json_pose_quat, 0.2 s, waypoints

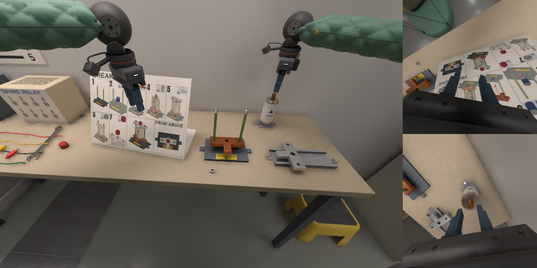R 727 -386 195, -1 1 -100, 86 -50 -1, 32. L 597 162 213, 0 0 -100, 76 65 0, 42. Camera 146 -9 453, 76 -7 -65, -9 -100 0
{"right": {"position": [0.727, -0.386, 0.195], "rotation": [0.005, -0.867, -0.498, 0.001], "gripper": 0.032}, "left": {"position": [0.597, 0.162, 0.213], "rotation": [0.000, -0.415, -0.910, 0.001], "gripper": 0.042}}

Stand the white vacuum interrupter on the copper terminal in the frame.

{"right": {"position": [0.730, -0.387, 0.191], "rotation": [0.001, -0.867, -0.498, 0.000]}, "left": {"position": [0.597, 0.163, 0.213]}}
